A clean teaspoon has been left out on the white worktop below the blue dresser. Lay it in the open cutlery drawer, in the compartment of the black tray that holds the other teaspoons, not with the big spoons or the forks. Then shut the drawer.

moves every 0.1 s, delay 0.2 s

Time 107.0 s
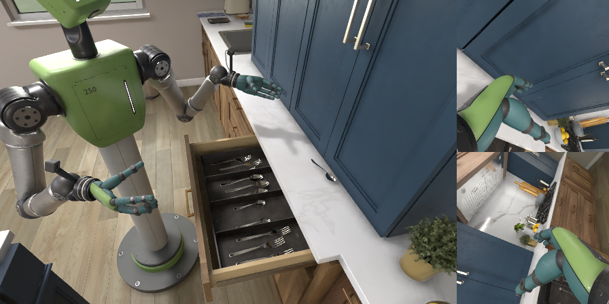C542 R446620354590484540542512410096t515488623i521606624m504606625r487607622l472604602e329678380 L536616463549498413416473453096t515512623i521394624m504394625r487393622l472396602e442676519

hold
Lm500502500
Li498500500m500519499r500511501l500502501
Li496500500m500544485r500542494l502524507
Li495500500m502555462r502564467l506554496
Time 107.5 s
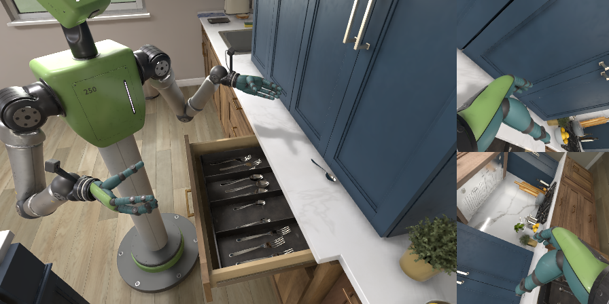C542 R446620354590484540542512410096t515488623i521606624m504606625r487607622l472604602e329678380 L536616463549498413416473453096t515512623i521394624m504399625r487395622l472396602e442676519

Lm502542456r503552448l507562468
Li498500500m502519468l504538454
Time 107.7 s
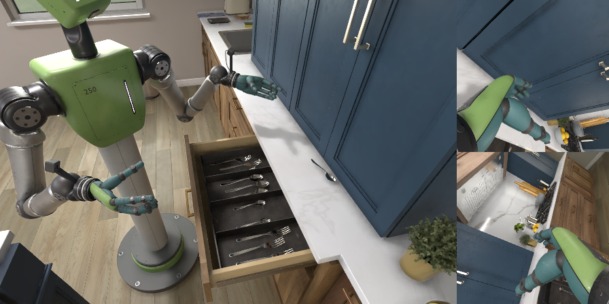C542 R446620354590484540542512410096t515488623i521606624m504606625r487607622l472604602e329678380 L536616463549498413416473453081t515512623i517394624m504438610r488436614l474422609e442676519

Ll501512464
Lm500501494l500500483
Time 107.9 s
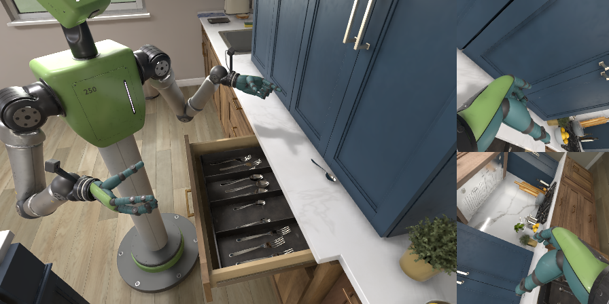C542 R446620354590484540542512410096t515488623i521606624m504606625r487607622l472604602e329678380 L536616463549498413416473453072t515512623i516396624m506454586r490460581l478458587e442676519

Li500501500m500500495r500499495l501500494
L503501499501502499500t500494501i499506501
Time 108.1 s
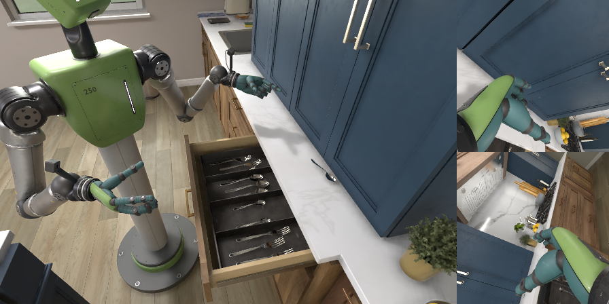C542 R446620354590484540542512410096t515488623i521606624m504606625r487607622l472604602e329678380 L536616463549498413416473453072t515512623i516395624m506457578r490461571l478461564e442676519

L507503498504504497500t500489501i499511501
L510506497507507495500t500488501i500515498
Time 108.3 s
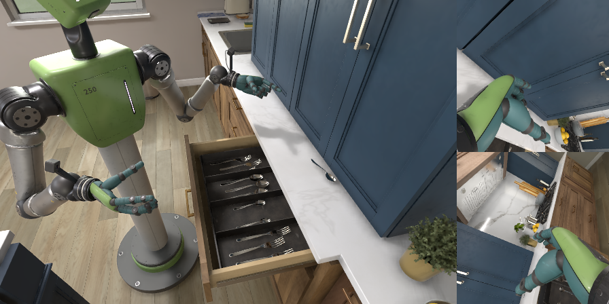C542 R446620354590484540542512410096t515488623i521606624m504606625r487607622l472604602e330678380 L536616462548498412415474454069t515511623i515397624m506457574r490460567l479461560e443676520

L510506495509511493500t500489499i500514493
L510507493512514491500t500489494i500513486
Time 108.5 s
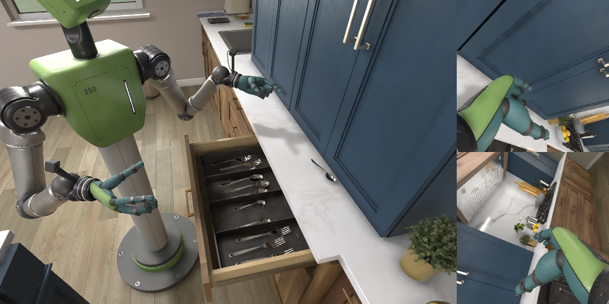C542 R446620354590484540542512410096t515488623i521606624m504606625r487607622l472604602e329678380 L537617462545500411413478456059t515504624i515404625m506457574r490460567l479461560e443675521

L510508491514516490500t500487486i501511485
L511509490515517489500t500489484i501510490
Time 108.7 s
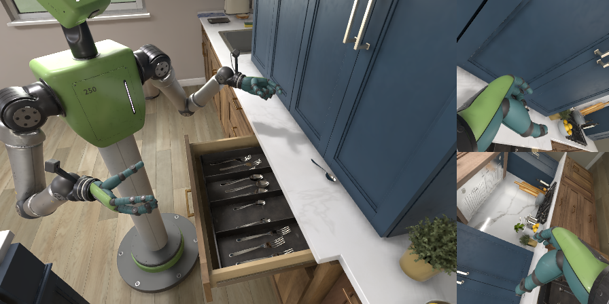C542 R446620354590484540542512410096t515488623i521606624m504606625r487607622l472604602e329678380 L539619461537505407408486463047t515497624i515415620m506457574r490460567l479461560e444672527

L512509490515517489500t501491488i501503496
L513509489516517488500t500496494i500503499
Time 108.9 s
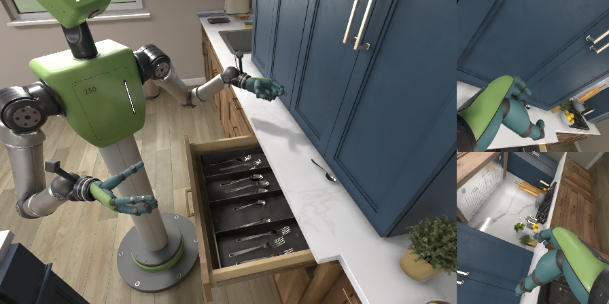C542 R446620354590484540542512410096t515488623i521606624m504606625r487607622l472604602e329678380 L541621458526513404404497474034t516488615i516422610m506457574r490460567l479461560e447666535

L514509489516518488500t500497498i500502500
L514509489515517489500t500497499i500501499
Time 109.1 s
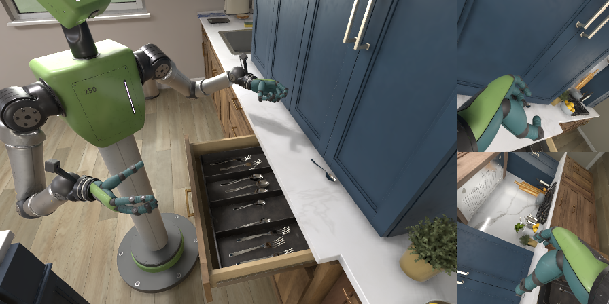C542 R446620354590484540542512410096t515488623i521606624m504606625r487607622l472604602e329678380 L543623456515522404401508487028t516483608i516425608m506457574r490460567l479461560e451657544

L513509489515517489500t501495499i501504499m500500499r500500498l500500499
L513509489515517488500t500498500i500501500m500500501r500500499l500499500
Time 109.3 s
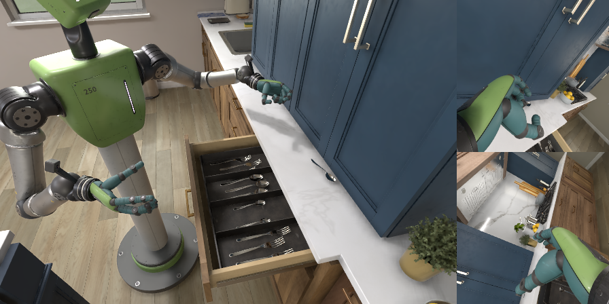C542 R446620354590484540542512410096t515488623i521606624m504606625r487607622l472604602e329678380 L546626454505532405401517501026t516482607i516426608m506457574r490460567l479461560e457647550

L514509489515516486500t500498500i500503500m501500500
L514509489514516485500t500494499i501507498m500500497r500500498l500500498
